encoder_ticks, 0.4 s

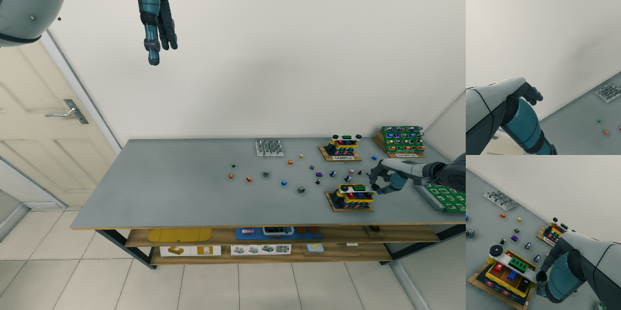R joints 57 98 -61 115 62 -31 36, 554 -564 117, 1 0 -100, 100 0 1, 9, tips 21 37 153, 23 80 154, 9 54 84. L joints 110 42 -50 113 69 -111 57, 656 159 552, 0 0 -100, -100 0 0, 119, tips 21 14 152, 30 -130 154, 6 -130 154. Torso joints 498. Base. Camera 186 -1 648, 72 -1 -70, -2 -100 0
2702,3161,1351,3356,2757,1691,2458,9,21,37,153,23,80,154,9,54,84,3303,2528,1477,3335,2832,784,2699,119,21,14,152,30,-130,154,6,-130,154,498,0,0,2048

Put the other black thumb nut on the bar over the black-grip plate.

2701,3161,1351,3356,2756,1692,2459,11,5,38,153,38,79,154,9,54,89,3303,2528,1477,3335,2832,784,2699,119,21,14,152,30,-130,154,6,-130,154,497,0,0,2048
